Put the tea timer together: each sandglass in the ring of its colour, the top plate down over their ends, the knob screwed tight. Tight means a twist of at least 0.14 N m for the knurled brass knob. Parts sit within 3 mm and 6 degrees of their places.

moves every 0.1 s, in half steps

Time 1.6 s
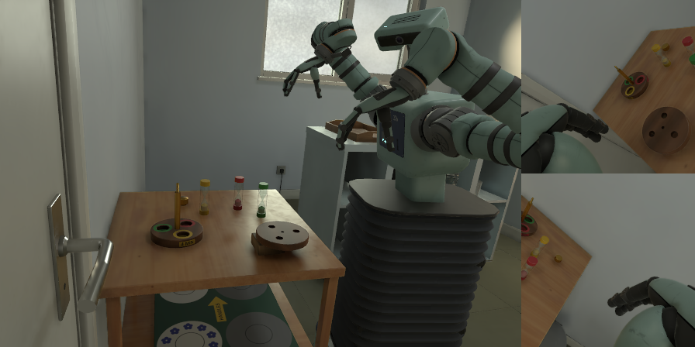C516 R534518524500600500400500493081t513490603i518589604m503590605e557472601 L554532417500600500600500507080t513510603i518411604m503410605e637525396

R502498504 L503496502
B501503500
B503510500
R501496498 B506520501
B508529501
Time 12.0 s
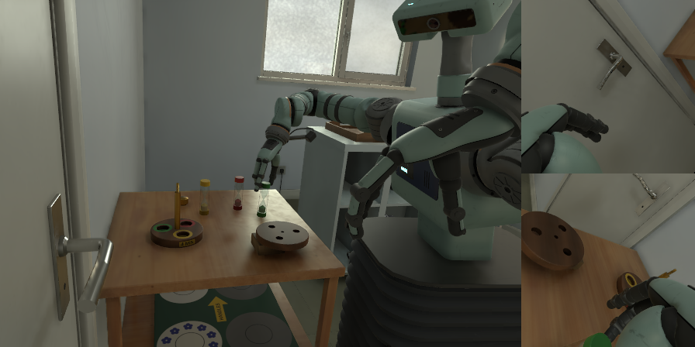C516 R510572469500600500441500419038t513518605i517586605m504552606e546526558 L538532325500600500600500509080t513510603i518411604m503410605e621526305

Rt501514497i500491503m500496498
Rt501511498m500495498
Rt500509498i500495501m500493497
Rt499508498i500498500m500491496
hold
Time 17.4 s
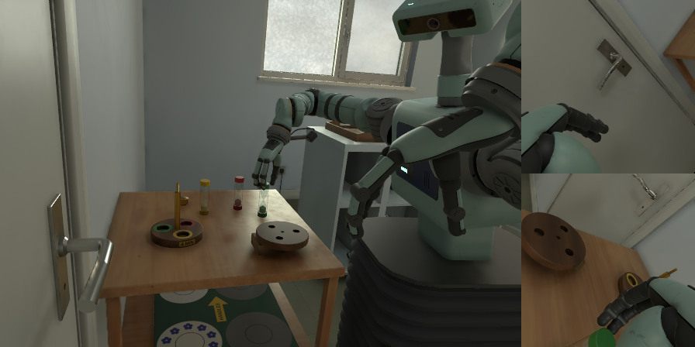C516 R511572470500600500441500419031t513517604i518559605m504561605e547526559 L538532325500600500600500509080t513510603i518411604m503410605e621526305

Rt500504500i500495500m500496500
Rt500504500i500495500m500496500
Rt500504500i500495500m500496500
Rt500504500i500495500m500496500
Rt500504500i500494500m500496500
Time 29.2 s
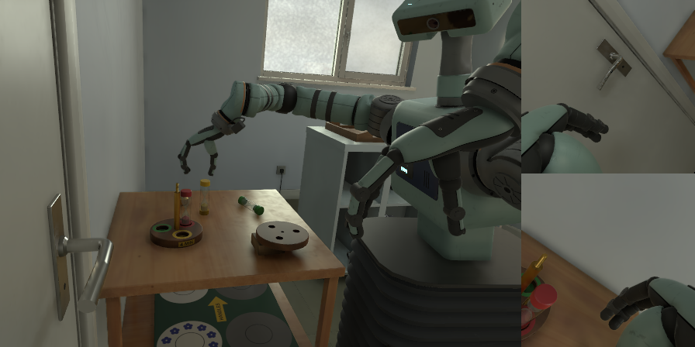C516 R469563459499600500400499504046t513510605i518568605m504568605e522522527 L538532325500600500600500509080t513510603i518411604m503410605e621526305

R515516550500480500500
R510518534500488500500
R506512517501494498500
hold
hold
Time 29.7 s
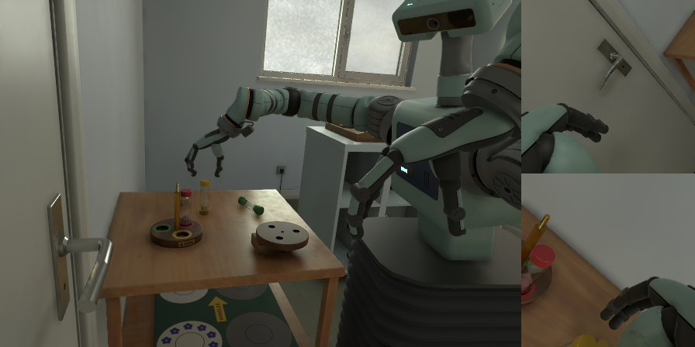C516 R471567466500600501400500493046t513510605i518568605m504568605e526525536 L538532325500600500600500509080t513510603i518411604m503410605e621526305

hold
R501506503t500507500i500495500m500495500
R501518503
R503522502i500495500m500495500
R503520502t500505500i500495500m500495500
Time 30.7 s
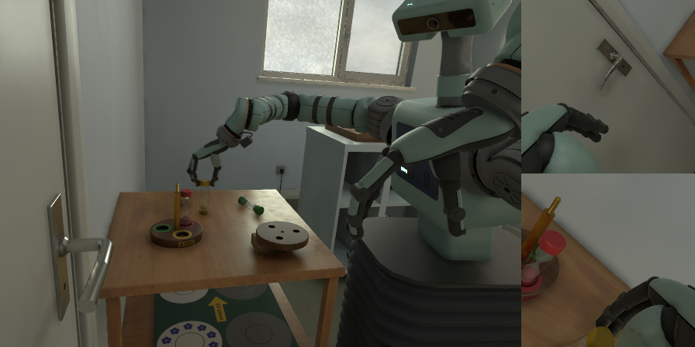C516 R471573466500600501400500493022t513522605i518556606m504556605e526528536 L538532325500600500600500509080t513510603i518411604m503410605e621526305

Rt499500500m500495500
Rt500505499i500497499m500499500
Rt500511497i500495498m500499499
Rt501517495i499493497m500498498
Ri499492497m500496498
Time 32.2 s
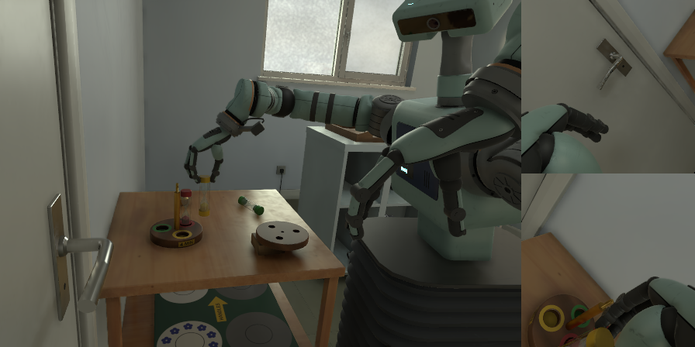C516 R474561436501600501404501471020t513522605i518554606m503555606e517524514 L538532324500600500600500509080t513510603i518411604m503410605e621526305

R464514439497480501500
R459524467499486502500t500508498i500495499m500498499
R467524490499492502500
R481514501
R495504504499498502500
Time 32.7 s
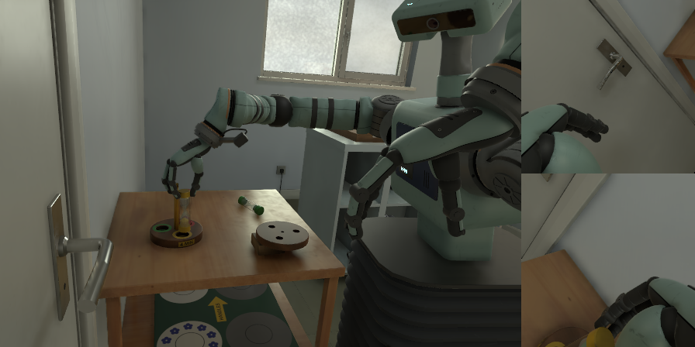C516 R466567426501600500409501460019t513523605i518554606m503555606e516529505 L537532325500600500600500509080t513510603i518411604m503410605e621526305

hold
Rt501505499i500496499
hold
R497500501
R496502500
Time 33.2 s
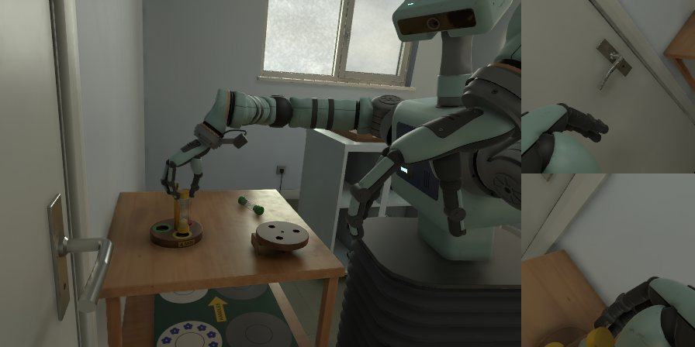C516 R465567426500600500409500459019t513523605i518554606m503555605e516530505 L538532324500600500600500509080t513510603i518411604m503410605e621526305

R498504499
R502506501
R503508502
R503508502
R502508501
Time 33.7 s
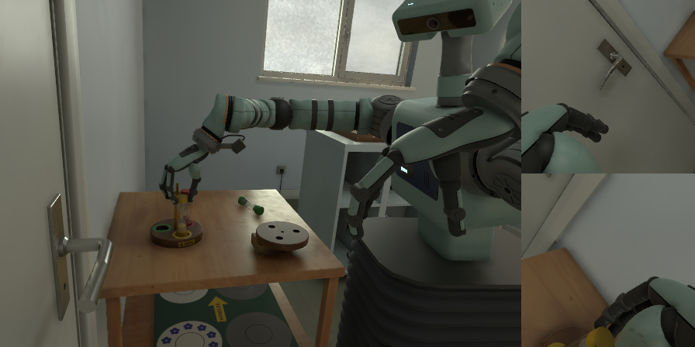C516 R465570426500600500409500459019t513523605i518554606m503555605e516531504 L538532324500600500600500509080t513510603i518411604m503410605e621526305

R501508503
R502506504
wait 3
Rt500504499i499497499
R502500501t500501500i500499500m500499500
Rt500499500i500501500m500501500
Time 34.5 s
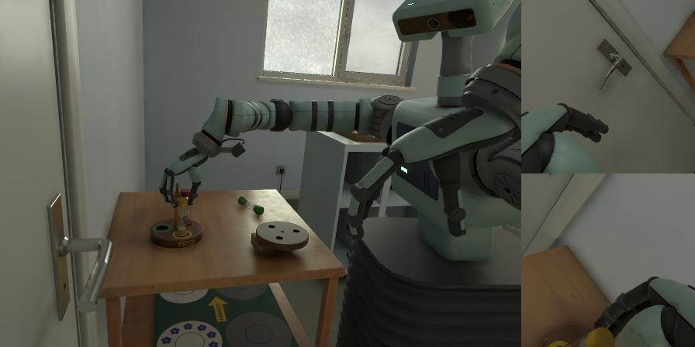C516 R465571426500600500409500459020t513522605i518554606m503555605e516532504 L538532324500600500600500509080t513510603i518411604m503410605e621526305

Rt500499500i500502500m500502500
R501496503t500498500i500503500m500503500
R501492503t500498500i500503500m500503500
R503476502t500494500i500508500m500506500
R506458506498500499500t500490500i500512500m500511500
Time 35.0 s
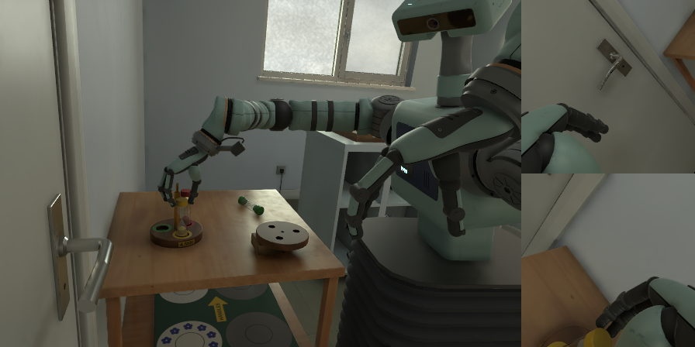C516 R465570426500600500409500459027t513519605i518558606m503559605e516531504 L537532324500600500600500509080t513510603i518411604m503410605e621526305

R515444518495498497500
R525436533490496494500
R536446558486494492500
R546462580483492490500
R550488592481490489500
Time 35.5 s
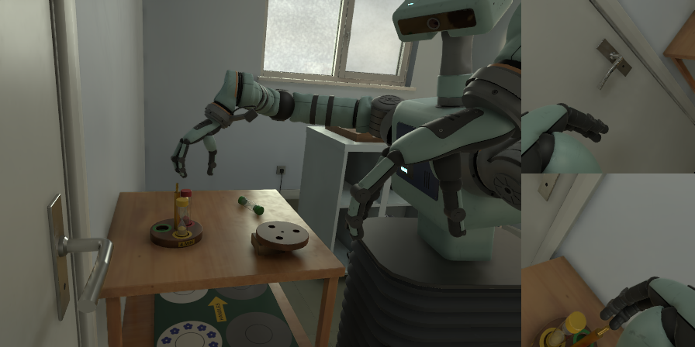C516 R472556437506599490411501455046t513510605i518568606m503568605e519527520 L538532324500600500600500509080t513510603i518411604m503410605e621526305

R548514596481490489500
R543534592482490487500
R540546590482492487500
R536552588482492487500
R536558586482490487500
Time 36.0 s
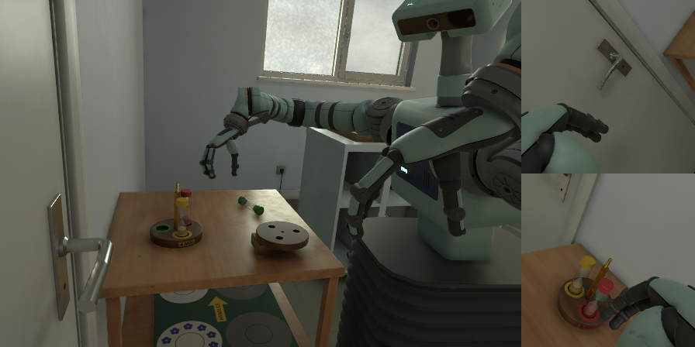C516 R484566461517595474415501448046t513510605i518568606m503568605e535535548 L538532325500600500600500509080t513510603i518411604m503410605e621526305

R536560586482490487500
R534558585481492489500
R530552575483492490500
R527544565487494490500
R525534552491494492500
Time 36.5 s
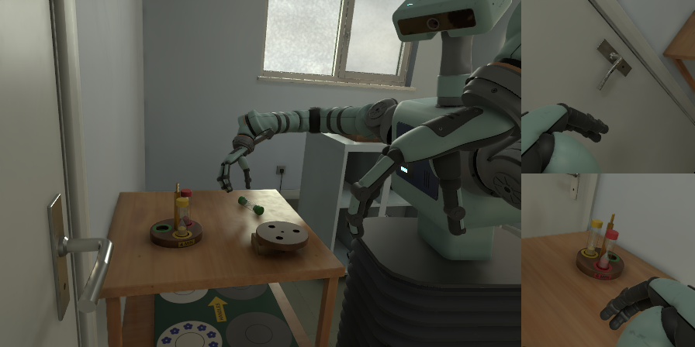C516 R493581482529587460419500441046t513510605i518568606m503568605e554542562 L538532325500600500600500509080t513510603i518411604m503410605e621526305

R522524538493496496500
R513512521
hold
hold
hold
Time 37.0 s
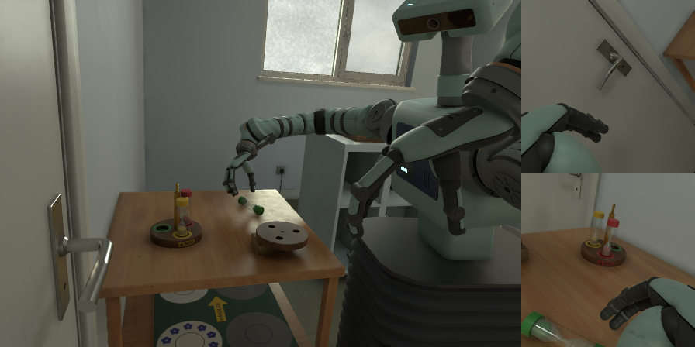C516 R495584488531585458420500440046t513510605i518568606m503568605e558543564 L538532325500600500600500509080t513510603i518411604m503410605e621526305

hold
hold
R503496499
hold
R501498498
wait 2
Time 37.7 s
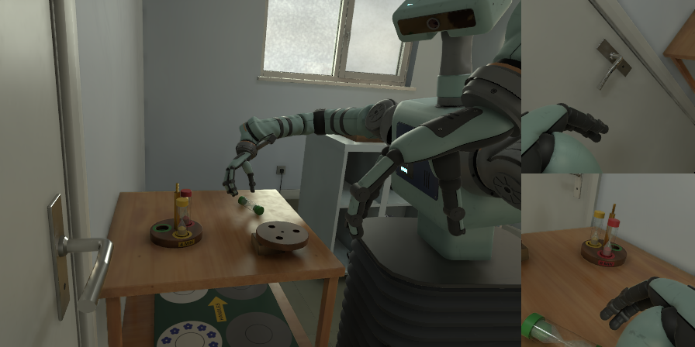C516 R495584487531585458420500440046t513510605i518568606m503568605e558543564 L537532325500600500600500509080t513510603i518411604m503410605e621526305

R505506499t500505500i500497500m500497500
R509514493t500507500i500495500m500495500
R510516492m500495500
R508516491500498500500t500506500i500494500m500495500
R507516492t500505500i500493500m500495500
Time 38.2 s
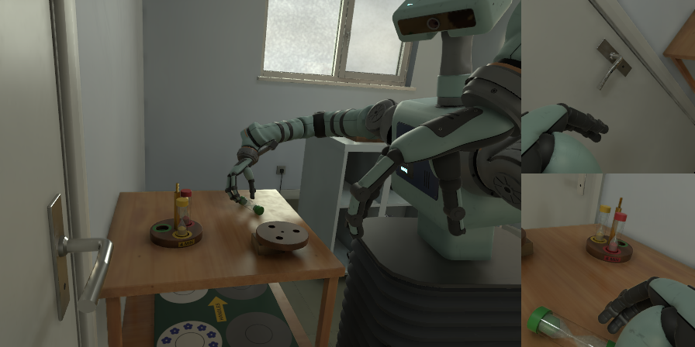C516 R497589485532585459421500439032t513518605i518562606m503563605e558545564 L538532325500600500600500509080t513510603i518411604m503410605e621526305

R509516493t500505500i500493500m500495500
Rt500505500i500493500m500495500
R503500499t500506500i500493500m500495500
Rt500505500i500493500m500495500
Rt500500499i500498499m500494500
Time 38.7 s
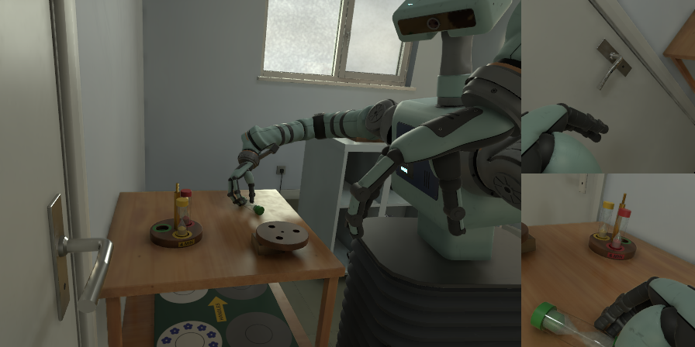C516 R498591484532585459421500439021t513522606i518555607m503556606e558546563 L538532325500600500600500509080t513510603i518411604m503410605e621526305

Rt500505498i499495498m500499499
Rt500511497i499492498m500499499
R502498501t501517495i499490497m500498498
Rt501518496i500489497m501496499
R502496501i500488496m501496498
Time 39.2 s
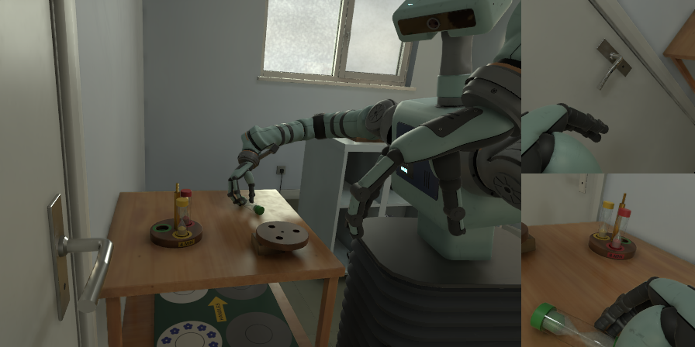C516 R497591484532585459421500439019t513523605i518554606m503555605e558546563 L538532325500600500600500509080t513510603i518411604m503410605e621526305

R502480501
R502464501m500495498
R500460496505500503500
R500462488511500509500
R501470487519500516500
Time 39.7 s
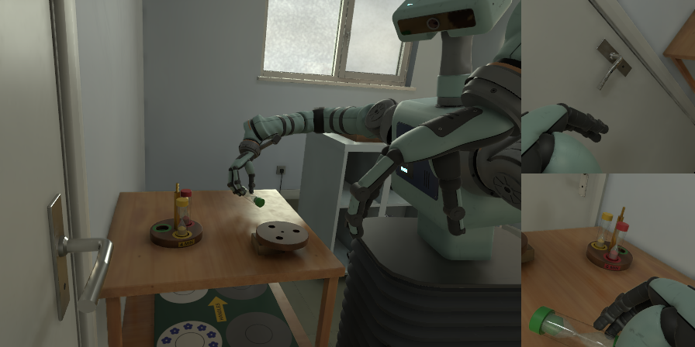C516 R497583483528589464421500439019t512523605i519553606m504556605e557541564 L538532325500600500600500509080t513510603i518411604m503410605e621526305

R501478487526500520500t503516495
R499480486527500521500
R498482483527500521500
R498482483527500521500
R500484484527500521500
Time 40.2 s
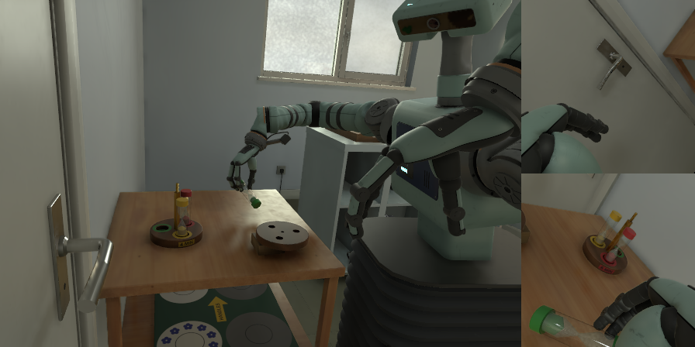C516 R496579479509599489420500439019t513523605i519553606m504555605e551536561 L537532325500600500600500509080t513510603i518411604m503410605e621526305

R501484482529500522500
R499484481529500522500
R497486482529500522500
R499488481527500521500
R499488481527500521500
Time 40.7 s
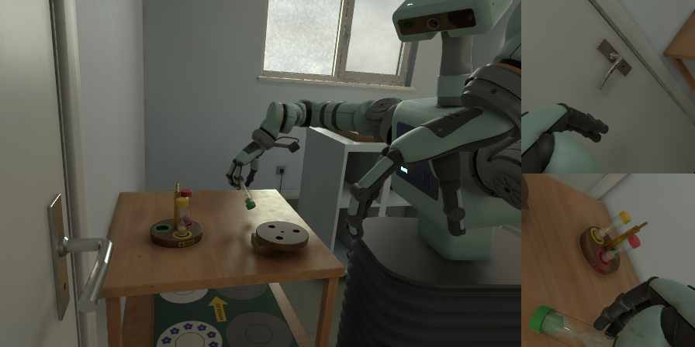C516 R494576475488598516420500440019t513523605i519553606m504555605e541535554 L537532325500600500600500509080t513510603i518411604m503410605e621526305

R499488481527498521500
R499490481528498523500
R498490480528500523500
R498490480527500521500
R499492481527500521500
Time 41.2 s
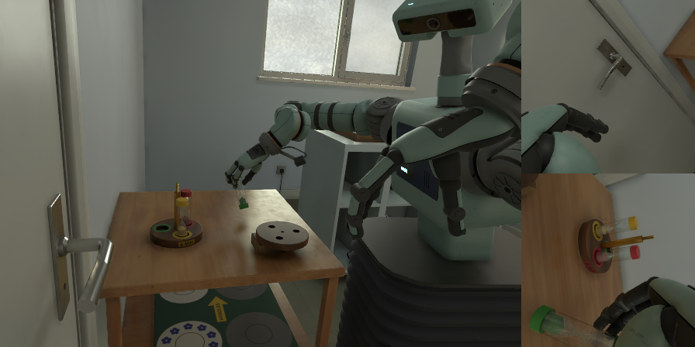C516 R492573470468586541421500439019t513523605i519553606m504555605e530536542 L537532325500600500600500509080t513510603i518411604m503410605e621526305

R499494481529500522500t504516495m500496499
R498494480529500522500
R497494482527500521500
R497496482527500521500
R498498483526500520500
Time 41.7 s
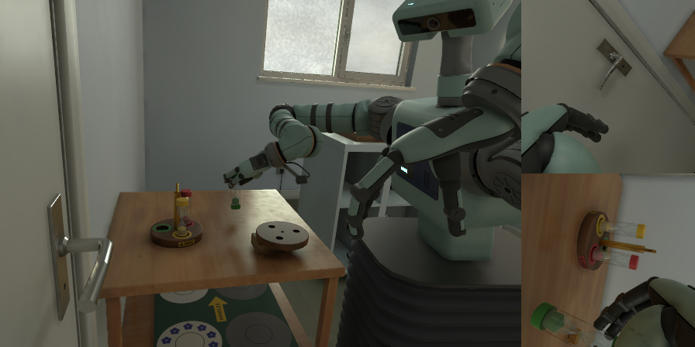C516 R491572465453564561421500439019t515523605i519554606m503555605e522537527 L538532324500600500600500509080t513510603i518411604m503410605e621526305

R499500486520500517500
R500506488516500512500
R500510493511500509500t501516495
R502506497
hold
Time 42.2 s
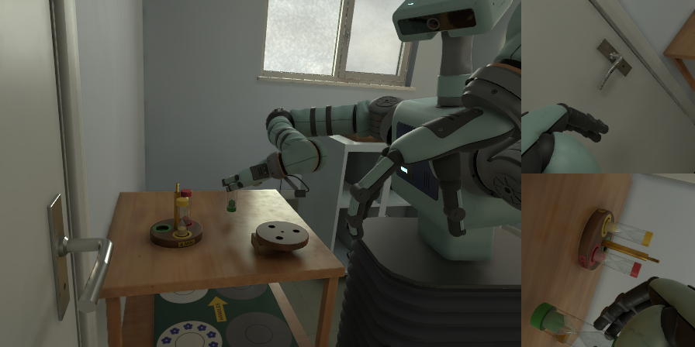C516 R490573462448552568421500439019t514523605i519554606m503555605e520541519 L537532324500600500600500509080t513510603i518411604m503410605e621526305

R503498502500500500500
hold
hold
R502500501
R502502504
R502506504
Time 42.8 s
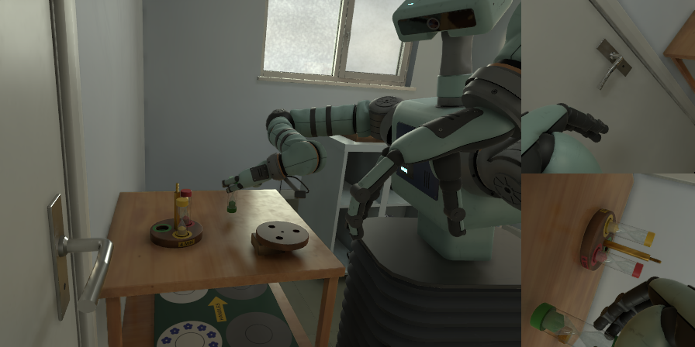C516 R490574462448552568421500439019t514523605i519554606m503555605e520541519 L538532324500600500600500509080t513510603i518411604m503410605e621526305

R503508502
R503508502
R502508501
R502508501
R503508502
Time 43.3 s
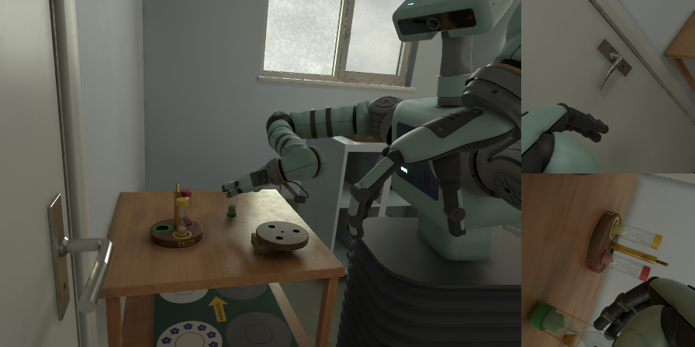C516 R490577462448552568421500439019t514523605i519554606m503555605e520543519 L538532324500600500600500509080t513510603i518411604m503410605e621526305

R502504504
hold
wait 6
R502498504t500510498i499493498m500498499
R502500504t500502500i500499500m500499500
Rt500499500i500501500m500501500
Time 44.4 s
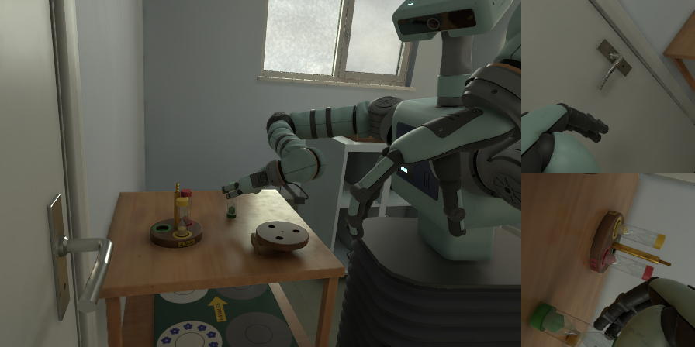C516 R490578463448552568421500439020t514522605i519554606m503555605e520543520 L538532324500600500600500509080t513510603i518411604m503410605e621526305

R502496501t500499500i500502500m500502500
Rt501498500i500502500m500503500
R503492499t500498500i500503500m500503500e498492496
R509480493t500494499i500508499m500507500e494490490
R514468487498500499500t499489499i500513499m500512500
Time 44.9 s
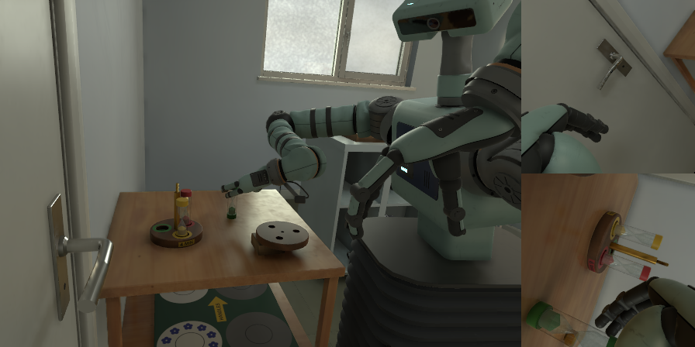C516 R491577462448552568421500439028t514519605i519558606m503560605e520542519 L537532325500600500600500509080t513510603i518411604m503410605e621526305

R514468487494498494500t499491500m500509500
R511474490488496488500t499494500i499506500
R507478495481494482500
R507480500476492477500
R505482499476490477500
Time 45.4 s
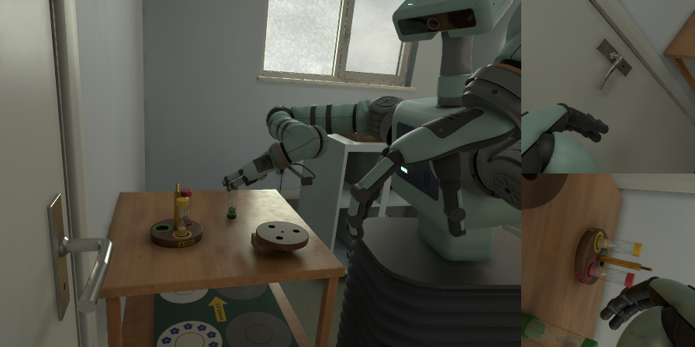C516 R493571459454568557424502435046t513510605i518569605m503568605e520538522 L538532324500600500600500509080t513510603i518411604m503410605e621526305

R504482498475490476500
R504480500476492474500
R501480505476492474500
R497482510475492476500
R493484512475490476500
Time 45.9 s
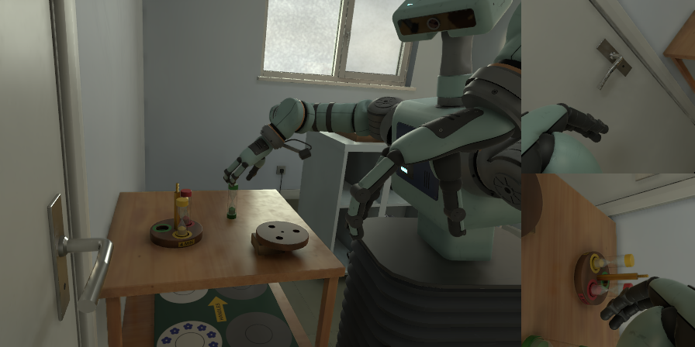C516 R494567458468588536430504428046t513510605i518568606m503568605e525536533 L538532324500600500600500509080t513510603i518411604m503410605e621526305

R491486516475490476500
R490488517476492477500
R490492517476492477500
R490496517476492477500
R491498516478492478500
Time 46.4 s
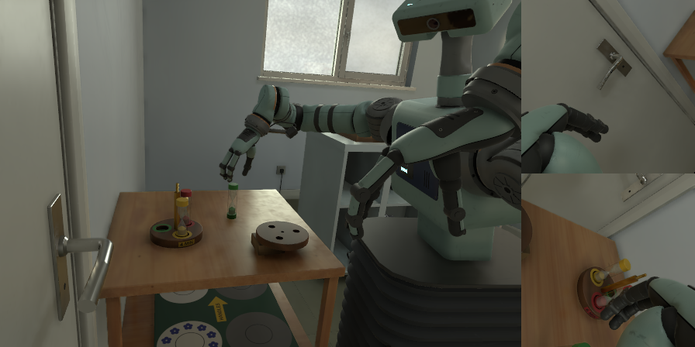C516 R491565461488599512438502422046t513510605i518568606m503568605e532538543 L538532325500600500600500509080t513510603i518411604m503410605e621526305

R492500514481494482500
R494506510485496486500
R497510510490496489500
hold
hold
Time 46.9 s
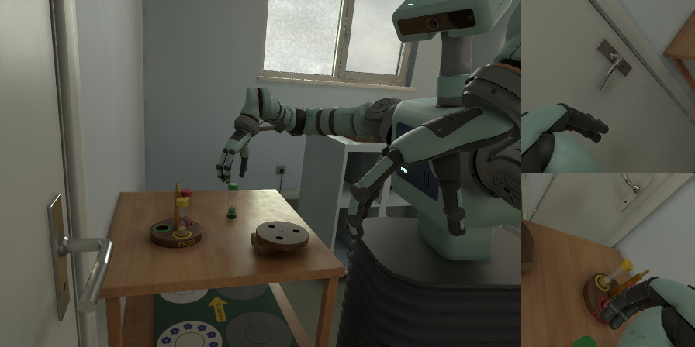C516 R490567463500600500441500419046t513510605i518568606m503568605e535542546 L537532325500600500600500509080t513510603i518411604m503410605e621526305

hold
R502498501
hold
R502500501
hold
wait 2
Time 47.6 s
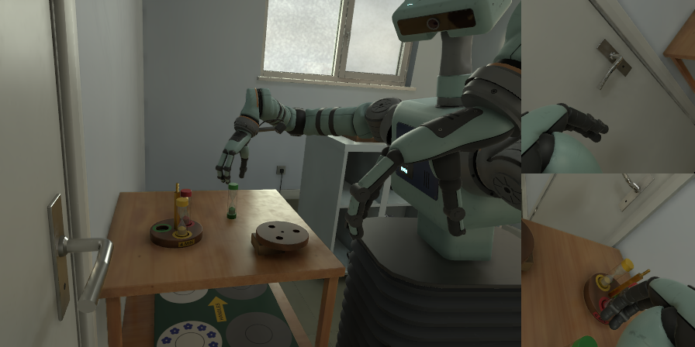C516 R490567463500600500441500419046t513510605i518568606m503568605e535542546 L537532325500600500600500509080t513510603i518411604m503410605e621526305

R503506502t500505500i500495500m500495500
R503516502
R502520501t500505500i500495500m500495500
R501520503t500505500i500494500m500495500
R502516504t500504500i500494500m500495500
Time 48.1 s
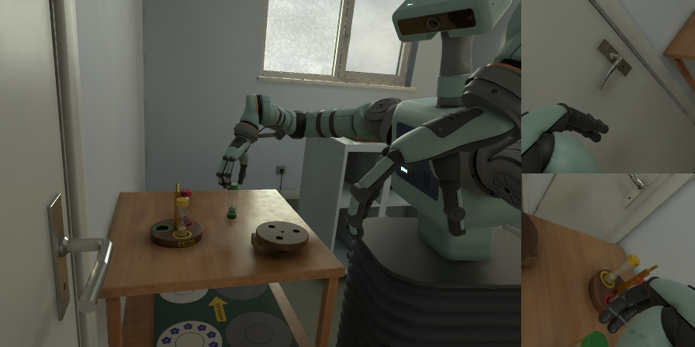C516 R490571463500600500441500419037t513515605i518564606m503563605e535545546 L538532325500600500600500509080t513510603i518411604m503410605e621526305

R503510502t500504500i500494500m500495500
R502504501t500504500i500494500m500495500
Rt500505500i500494500m500495500
Rt500505500i500494500m500495500
Rt500505500i500494500m500494500
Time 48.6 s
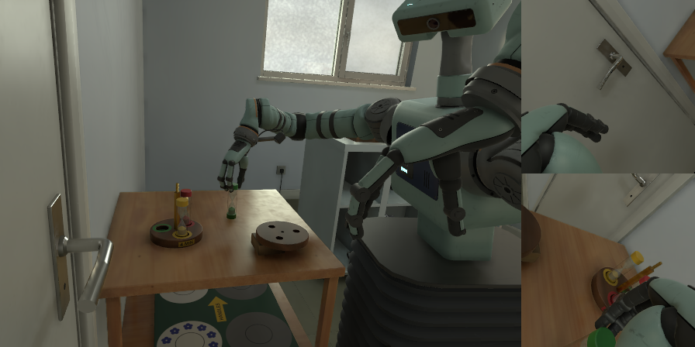C516 R490574463500600500441500419021t513521605i518554606m503555606e536546546 L538532325500600500600500509080t513510603i518411604m503410605e621526305

Rt500500499i500499500m500494500
Rt500505499i500496499m500499499
Rt501511497i500494497m500499498
Rt501515496i499492497m500498498
R502494501t500510498i499495498m500498499
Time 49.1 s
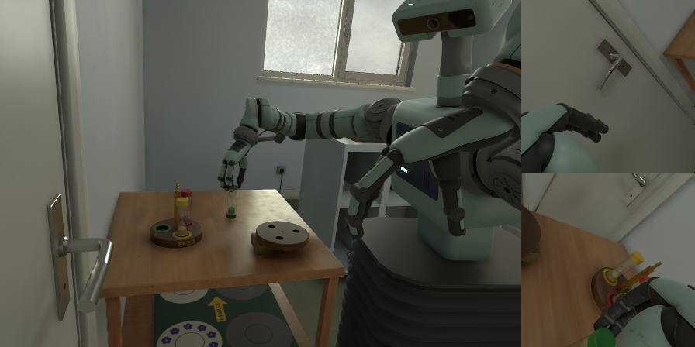C516 R490574463500600500441500419019t513522604i518552605m503554605e536546546 L537532325500600500600500509080t513510603i518411604m503410605e621526305

R500480500t500507498
R495468497t500506499i500496499
R473468487500498500500t500506499
R449472480500494500500t500505499i500497499
R429478475500492500500
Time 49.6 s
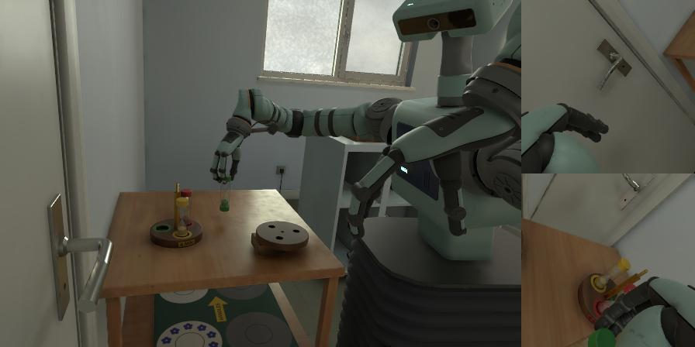C516 R485568461500600500442500418019t513522604i518552605m503554605e531542541 L538532325500600500600500509080t513510603i518411604m503410605e621526305

R416484474499492502500
R412488469499490502500t501506499i500496499
R416488462499490502500
R425492447499492502500
R436496435501492503500t500506499
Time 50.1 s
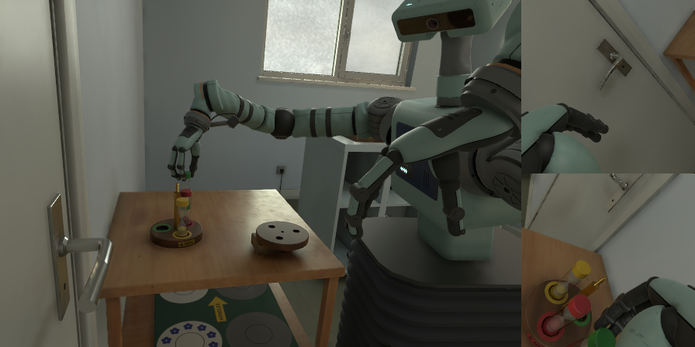C516 R460565449501600500451500413019t513522604i518552605m503554605e520540520 L537532325500600500600500509080t513510603i518411604m503410605e621526305

R457500431501492503500
R477504433501494503500
R490506446500496504500
R501506459498496503500
R505504480
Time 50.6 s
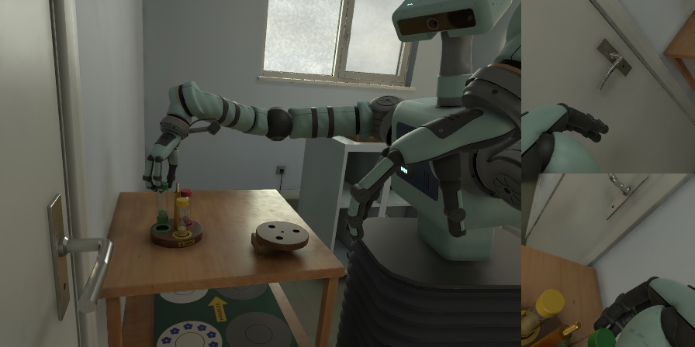C516 R453566433500600500456500410019t513522605i518552605m503554605e516538501 L538532324500600500600500509080t513510603i518411604m503410605e621526305

R503500495
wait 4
R502496504
hold
R502496504
hold
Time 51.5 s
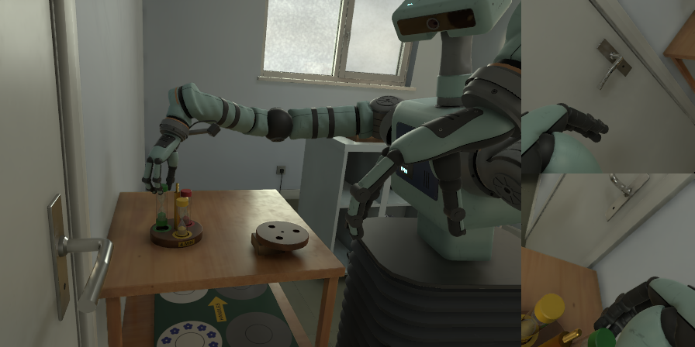C516 R453567432500600500456500410019t513522605i518552605m503554605e516538500 L537532324500600500600500509080t513510603i518411604m503410605e621526305

R503496502
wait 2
R505500503
R505504503
R502506504
R502508504
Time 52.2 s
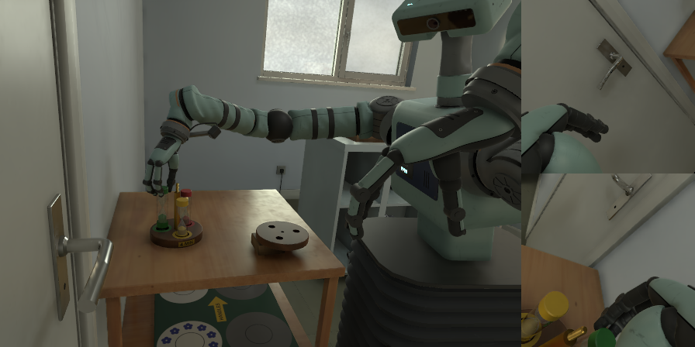C516 R453568432500600500456500410019t513522605i518552605m503554605e516539501 L538532324500600500600500509080t513510603i518411604m503410605e621526305

R503508502
R502508501
R502508501
R503508502
hold
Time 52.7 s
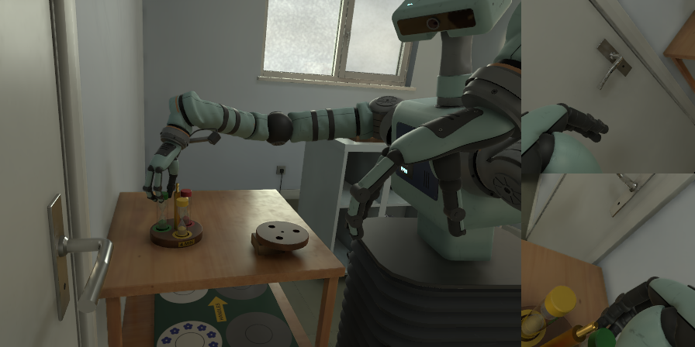C516 R453571432500600500456500410019t513522605i518552605m503554605e516541501 L537532324500600500600500509080t513510603i518411604m503410605e621526305

hold
R502498504i499497499
R502500504t500502500i500499500m500499500
Rt500499500i500501500m500501500
Rt500499500
R502496501t500498500i500502500m500502500
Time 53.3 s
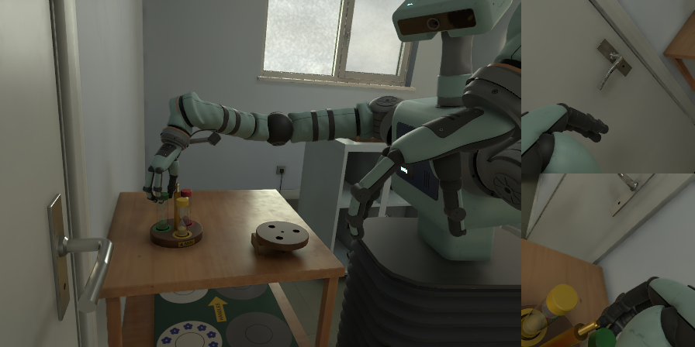C516 R453572432500600500456500410022t513520605i518553605m503555605e517541501 L538532324500600500600500509080t513510603i518411604m503410605e621526305

R502492501t500498500i500502500m500503500
R503478502t500496500i500504500m500504500
R507462504500502500500t500491500i500511500m500510500
R520450509500508500500t500487500i500516500m500514500
R536446514500516500500t500484500i500519500m500517500
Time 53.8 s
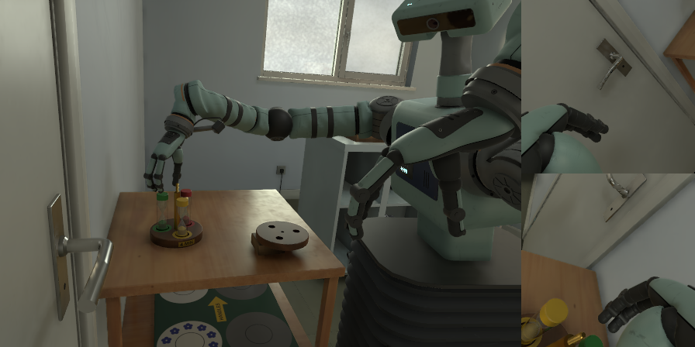C516 R456563433500600500452500412044t513510605i518566606m503567606e516538503 L537532324500600500600500509080t513510603i518411604m503410605e621526305

R558452511500524500500t500482500i500519500m500518500
R579466504500530500500t500482499i500516500m500518500
R588492491500532500500t500487498i500512499m501514500
R590516481499534497500i500508498
R589534475499534497500e503512506
